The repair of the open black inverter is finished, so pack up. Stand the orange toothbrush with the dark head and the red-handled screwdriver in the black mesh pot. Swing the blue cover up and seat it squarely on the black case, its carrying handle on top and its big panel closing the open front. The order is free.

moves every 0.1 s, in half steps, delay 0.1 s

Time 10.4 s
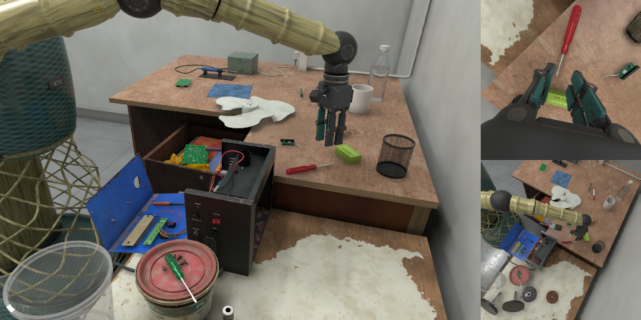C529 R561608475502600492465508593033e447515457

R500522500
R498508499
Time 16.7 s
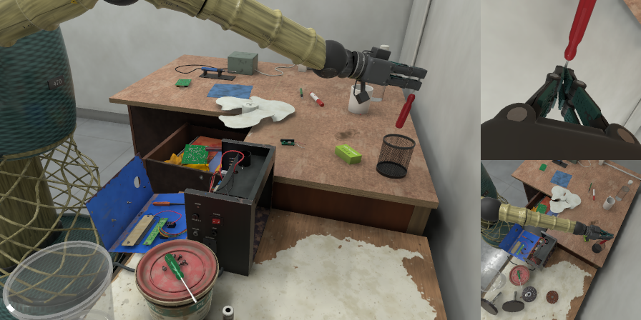C529 R606563471597521510489505599004e442507438

R518528509500518515500
R521530516498520514500
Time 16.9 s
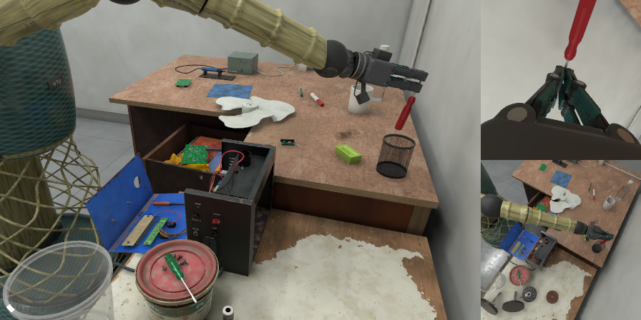C529 R608565471597524506493505600004e443506442

R515540512497516510500
R508556508500512506500
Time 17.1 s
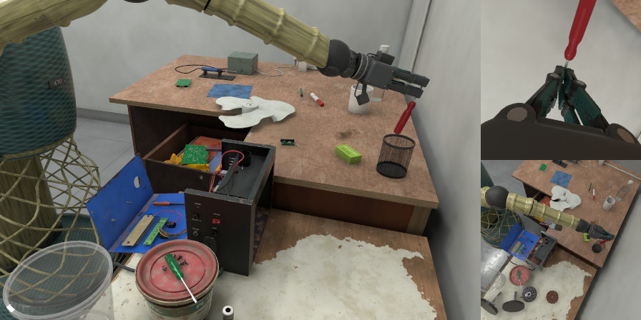C529 R610569473596529500499505600004e444508456

R503574505
R499582502
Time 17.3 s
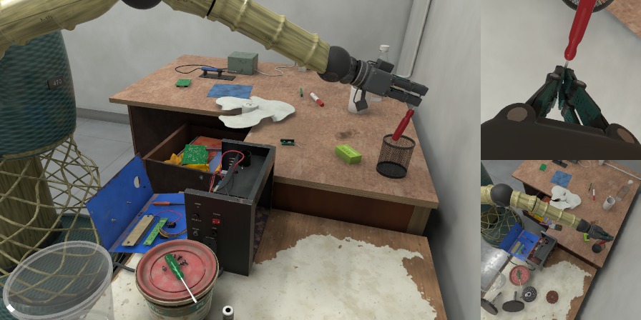C529 R611576473595531497502505600004e445512464

R498580499
R498570499
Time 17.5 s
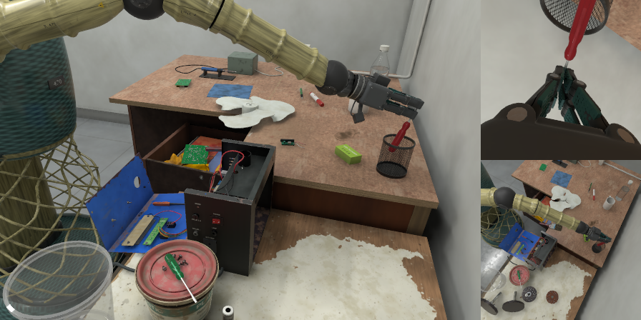C529 R611585473595531496503505600004e447517464

R499552502
R500532500
